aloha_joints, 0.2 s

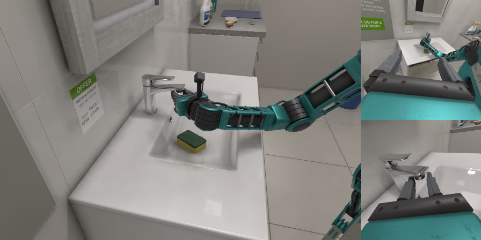R joints 13 28 12 85 -55 -90 -104, 371 -649 898, -18 -97 -18, -98 18 0, 31. L joints 48 26 -2 141 -88 86 12, 312 64 1191, 26 -93 -26, -96 -28 1, 94. Torso joints 169. Camera 729 -57 1275, -43 -70 -57, -85 52 0
[0.834, 0.450, -0.030, 2.468, -1.537, 1.507, 0.201, 1.00, 0.222, 0.496, 0.206, 1.487, -0.952, -1.567, -1.817, 0.33, 0.169]

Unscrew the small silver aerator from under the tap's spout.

[0.834, 0.450, -0.029, 2.468, -1.537, 1.507, 0.200, 1.00, 0.218, 0.498, 0.209, 1.493, -0.947, -1.560, -1.821, 0.39, 0.169]
